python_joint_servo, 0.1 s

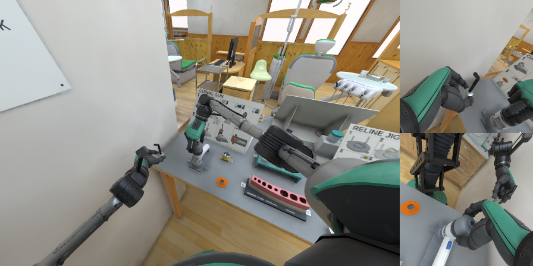R joints 59 25 -48 55 87 -103 -103, 504 -169 141, 0 0 -100, -58 81 0, 45, tips 16 15 125, 24 75 125, 7 75 125, -10 42 56, -22 42 51. L joints 22 34 -54 118 -11 -58 122, 479 1 179, 44 -70 -57, -85 -53 -1, 9, tips 15 -30 124, 15 -65 125, 7 -45 65, -10 -42 58, -22 -41 53. Torso joints 394. Base. Head -20 40. Camera 85 -29 612, 71 -26 -65, -34 -94 0
right.servo_j([1.021, 0.433, -0.836, 0.952, 1.518, -1.790, -1.797])
right.gripper.move(0.045)
right.move_thumb(0.016, 0.015, 0.125)
right.move_index(0.024, 0.075, 0.125)
right.move_middle(0.007, 0.075, 0.125)
right.move_ring(-0.010, 0.042, 0.056)
right.move_little(-0.022, 0.042, 0.051)
left.servo_j([0.382, 0.588, -0.935, 2.067, -0.192, -1.007, 2.135])
left.gripper.move(0.009)
left.move_thumb(0.015, -0.030, 0.124)
left.move_index(0.015, -0.065, 0.125)
left.move_middle(0.007, -0.045, 0.065)
left.move_ring(-0.010, -0.042, 0.058)
left.move_little(-0.022, -0.041, 0.053)
torso.move(0.394)
base.move(0.000, 0.000, 0.000)
head.move(-0.349, 0.699)

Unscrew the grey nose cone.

right.servo_j([1.138, 0.302, -0.944, 0.727, 1.451, -1.943, -2.168])
right.gripper.move(0.030)
right.move_thumb(0.015, 0.024, 0.124)
right.move_index(0.023, 0.070, 0.125)
right.move_middle(0.007, 0.071, 0.124)
right.move_ring(-0.011, 0.042, 0.056)
left.servo_j([0.383, 0.588, -0.935, 2.066, -0.190, -1.005, 2.134])
left.gripper.move(0.000)
left.move_thumb(0.015, -0.037, 0.123)
left.move_index(0.016, -0.059, 0.124)
left.move_middle(0.007, -0.045, 0.064)
left.move_little(-0.021, -0.041, 0.053)
